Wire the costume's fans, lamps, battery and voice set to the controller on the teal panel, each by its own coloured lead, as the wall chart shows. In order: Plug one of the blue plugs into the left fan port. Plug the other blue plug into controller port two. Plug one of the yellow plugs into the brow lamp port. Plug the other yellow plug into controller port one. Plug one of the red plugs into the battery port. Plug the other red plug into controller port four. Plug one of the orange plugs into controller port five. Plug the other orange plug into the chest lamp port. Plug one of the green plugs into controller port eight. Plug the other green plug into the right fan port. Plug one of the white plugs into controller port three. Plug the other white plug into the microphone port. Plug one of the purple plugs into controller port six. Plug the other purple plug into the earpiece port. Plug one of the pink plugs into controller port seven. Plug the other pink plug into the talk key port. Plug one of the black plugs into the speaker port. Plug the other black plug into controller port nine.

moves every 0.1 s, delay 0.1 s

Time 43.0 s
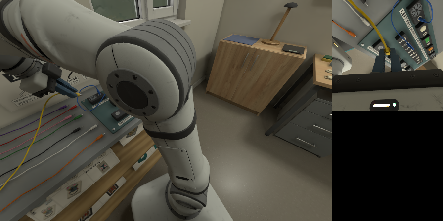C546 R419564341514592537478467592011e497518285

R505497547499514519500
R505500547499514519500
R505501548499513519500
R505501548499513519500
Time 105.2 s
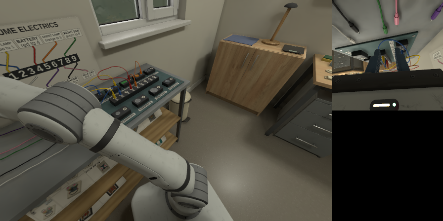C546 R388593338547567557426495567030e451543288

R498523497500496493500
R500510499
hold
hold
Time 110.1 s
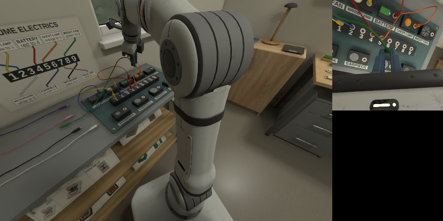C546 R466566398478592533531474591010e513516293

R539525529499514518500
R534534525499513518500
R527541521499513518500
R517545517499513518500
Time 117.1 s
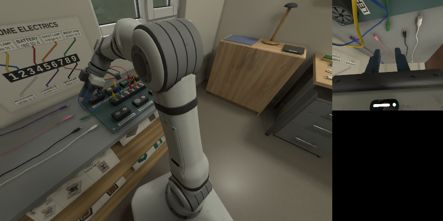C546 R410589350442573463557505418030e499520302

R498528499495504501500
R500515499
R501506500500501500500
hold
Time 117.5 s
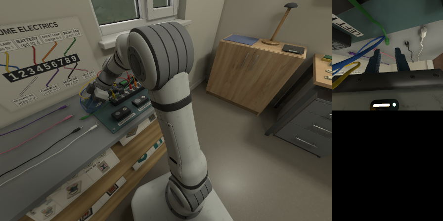C546 R409600349439569462553500415030e498521305

hold
R500500500
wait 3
R500501500
hold
hold
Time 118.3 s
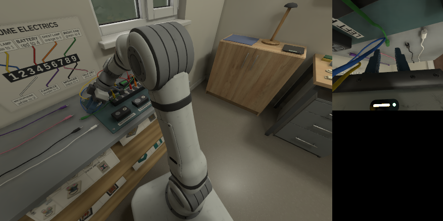C546 R409600349439570462552500415030e497521305

hold
R495503496
R490507493500501500500
R486512490500502500500
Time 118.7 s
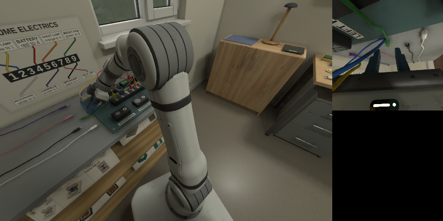C546 R408601348439569462552500415030e496522305

R485514490500503500500
R489514493
R495512497
R500508500
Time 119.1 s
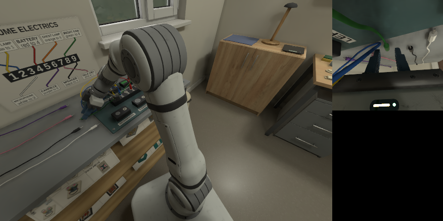C546 R402607345438570464550500413030e494522305

R500505500
hold
hold
R500501500500500500470
hold
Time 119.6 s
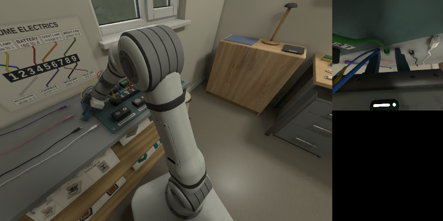C546 R402608345437569464550500413030e493523306

hold
hold
hold
hold
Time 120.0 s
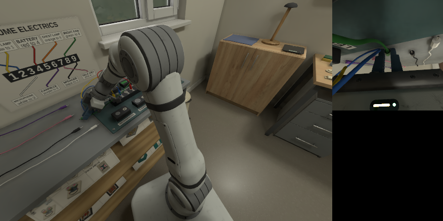C546 R402608345437569464550500413011e494523306

R500500499
R500496499
R500489500
R500474501502498500500
R501460502505495499500
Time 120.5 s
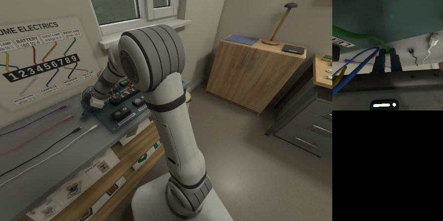C546 R402605345438569464550500413011e495522304

R503449504509492499500
R505444507512489499500
R509443512515486499500
R512446518516484498500
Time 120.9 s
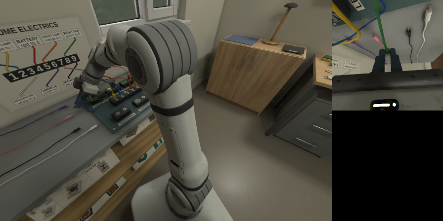C546 R404584347443575467561512422011e499520299

R517453527517483498500
R522463536518483499500
R529477545518483499500
R532489551519482498500
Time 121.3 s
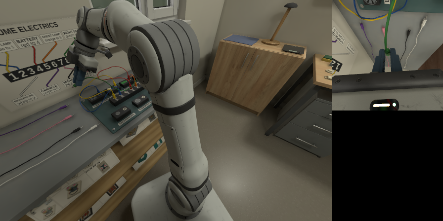C546 R412565360452584475578528444011e499521304

R534496555519482498500
R535500556519482498500
R536502557519483498500
R536502558519483498500
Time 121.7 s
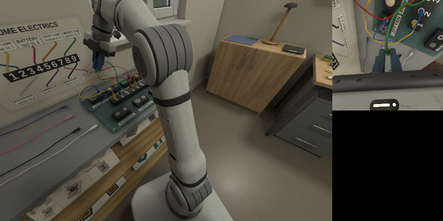C546 R427563383460591487590536475011e498524313

R536502558520483498500
R535502557520483498500
R534502555519483498500
R533502555518483498500
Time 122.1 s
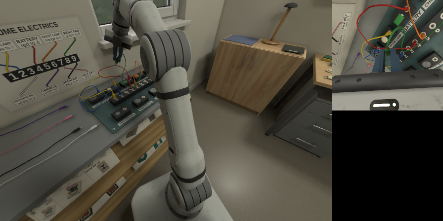C546 R442564407464593503593536509011e500528323

R533502554518484498500
R532502553518484499500
R532502553518484499500
R532505553518484499500
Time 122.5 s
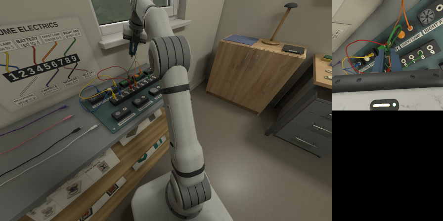C546 R456564429463591518588527540011e504535334

R531511550518484499500
R529519547518485498500
R524531540517486498500
R519542532516487499500
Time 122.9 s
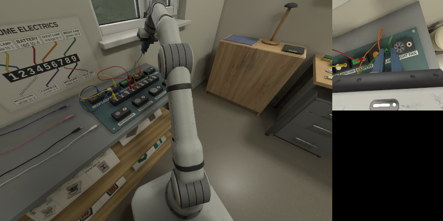C546 R469570450460586531576512564011e509541343

R512548521513489499500
R507549512509492499500
R503540505505496500500
R502528501502499500500
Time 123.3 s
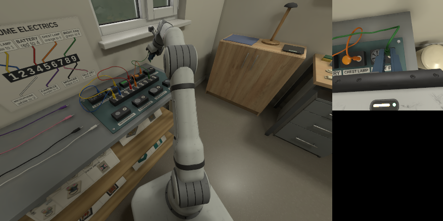C546 R473590458456581539565500576011e511541343

R500516499
R499510499
R500507500
hold
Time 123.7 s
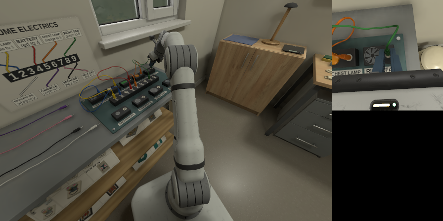C546 R474596459455580540565499576011e511541343

R500504500
hold
hold
hold
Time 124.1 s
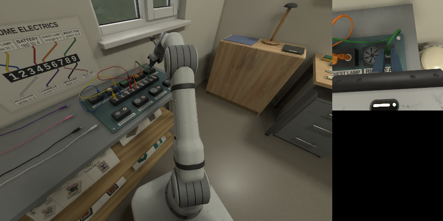C546 R474597459455580540565499576011e511541344

hold
R500507499502500502500
R501511499503500503500
R501512500
R500511500497500498500
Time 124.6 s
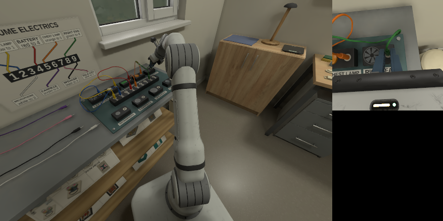C546 R474598459452577543565498576011e512539342

R500511501495500496500
R500506500496500496500
R500503500499500499500
R500500500501501501500
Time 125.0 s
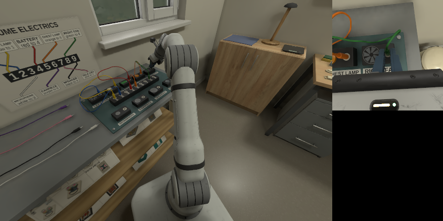C546 R474599458454579541565499576011e512540343

hold
R500499500500500500500
hold
hold
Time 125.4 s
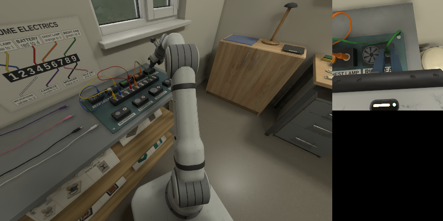C546 R474599458454579541565499576011e512540343

hold
hold
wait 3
R500499500501500500519
hold
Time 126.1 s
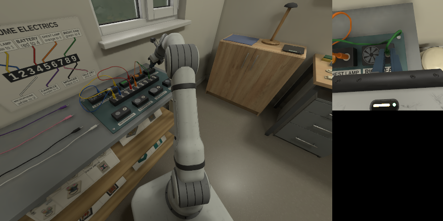C546 R474598458454579541565499576012e512540343

hold
hold
hold
hold
R501497499
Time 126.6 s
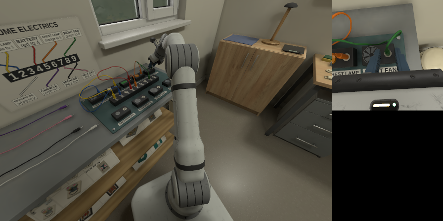C546 R474598458454578542565498576030e512540342

R502494498
R505486495
R508475492500499499500
R507463487500497497500
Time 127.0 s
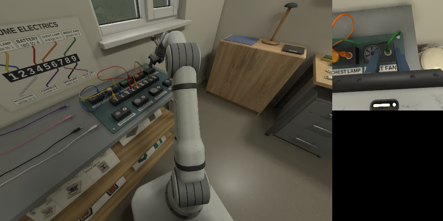C546 R476592456454578542565498576030e513538340

R502453483500495494500
R494452477500493490500
R487457469501490486500
R481467460501489484500
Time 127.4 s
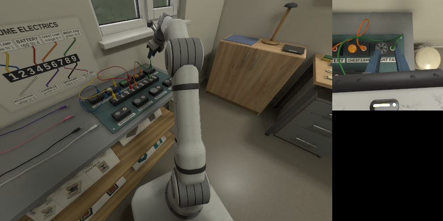C546 R474574447461584538556489582030e511533333

R477478453501488483500
R475489449501488483500
R474496446501488483500
R474498445501488484500
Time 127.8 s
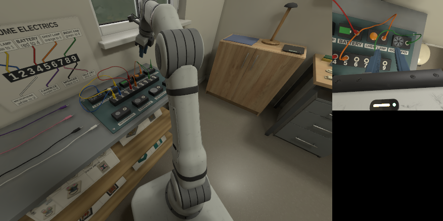C546 R464567426477591534537475590030e506525318

R473499445500488484500
R473499446500488483500
R473499446501488483500
R473499445501488483500
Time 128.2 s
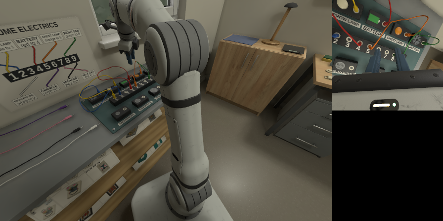C546 R452567403494594534513467594030e504520304

R473499445500488483500
R473499445500488483500
R473499446501488484500
R473499446501488484500
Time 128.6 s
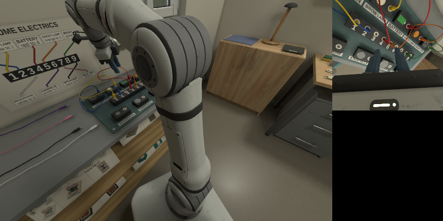C546 R441566379511593536489465593030e501518294

R473500446500488483500
R472500446500488483500
R472500445500488483500
R472502446500488483500
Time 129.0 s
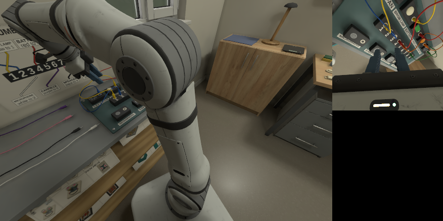C546 R429566356527587540464470588030e496518289

R473506447501488484500
R474514449501488484500
R476524453500488483500
R478535460500488483500
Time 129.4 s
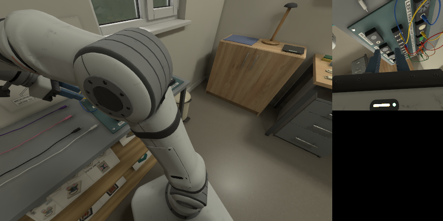C546 R418571335539579548443480580030e485521285

R482544467501488483500
R487549475501489484500
R491551483500490485500
R495542491500492489500
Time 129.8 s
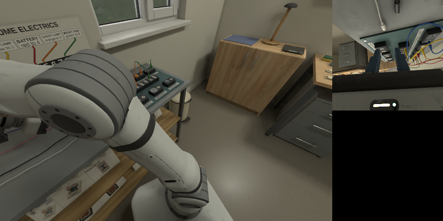C546 R412591324548567556427494569030e473527281

R498529496500495493500
R500515499500497497500
hold
hold
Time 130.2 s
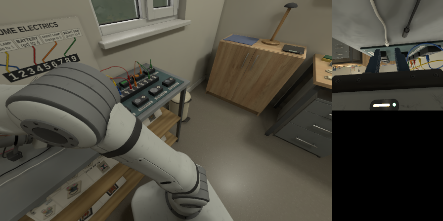C546 R412599322549563559424499565030e469529280

hold
R500500500
hold
R501500501
R505503506
R511507512500501500500
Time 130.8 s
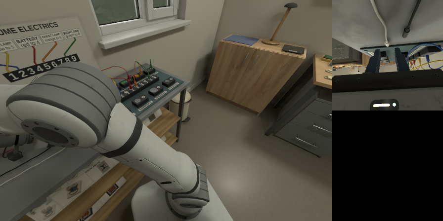C546 R412600323549564559424499565030e469528281

R516510518
R517512520500501500500
R513514515
R507513508
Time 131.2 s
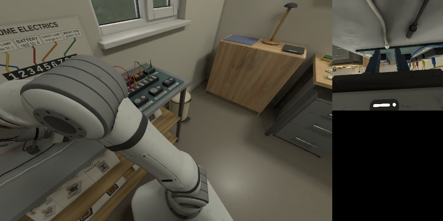C546 R419605331550564558425499566030e472527283

R503510503
R501506501
R500503500
hold
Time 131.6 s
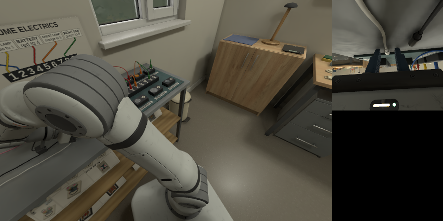C546 R419608332550564559425499566030e471528284

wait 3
R500501500
hold
hold
R500501500500500500470
hold
hold
R499501501
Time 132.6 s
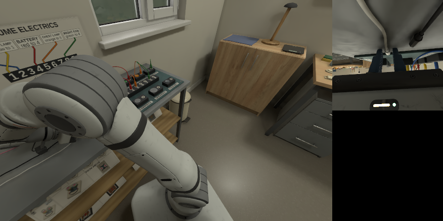C546 R419608331550564559425499566012e471528284

hold
hold
R500499501
R500494501500501501500
R501485501499503504500
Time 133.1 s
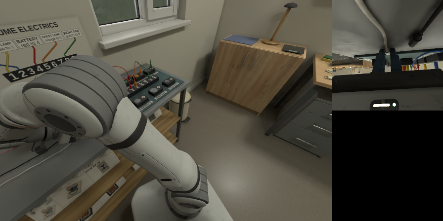C546 R419608332550564559425499566010e471528284

R502476502499506508500
R505473505499509513500
R508475508499512517500
R511478512499514520500
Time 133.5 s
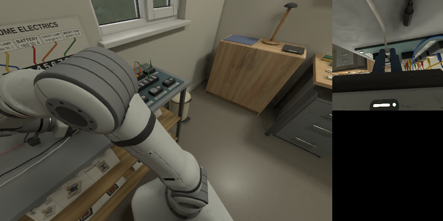C546 R421598333546571553433490573010e480523285

R513481516499514520500
R515485518499514520500
R516488519498515521500
R516491520498515521500
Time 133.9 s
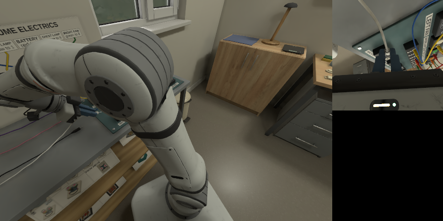C546 R427591340533584543455474585010e494518286

R517493522499514521500
R517495522499514520500
R518496522499514521500
R517498522499515521500
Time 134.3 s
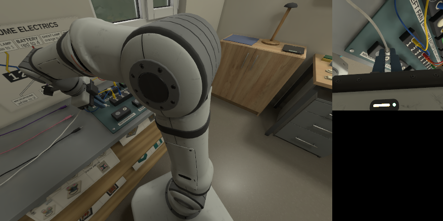C546 R434588349514593535483467593010e507516284

R517499522499515521500
R517501522499514520500
R517501522499514520500
R517501522499514521500
